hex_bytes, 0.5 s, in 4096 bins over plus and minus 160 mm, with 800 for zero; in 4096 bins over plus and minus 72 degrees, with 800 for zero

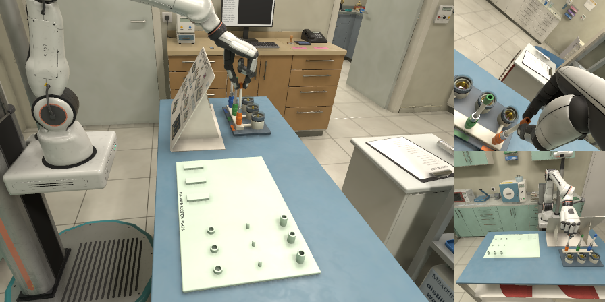R 65 347 1046, 7 100 0, 98 -7 17, 0, tips 22 51 177, 23 80 178, 9 64 89, -15 61 79, -31 59 72. Base. Camera 541, 2 52 86, 100 -4 0

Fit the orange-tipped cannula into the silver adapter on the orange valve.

7F77F8834800800800FFF7EC75582C7E889D835800800800800800800800800800800800800
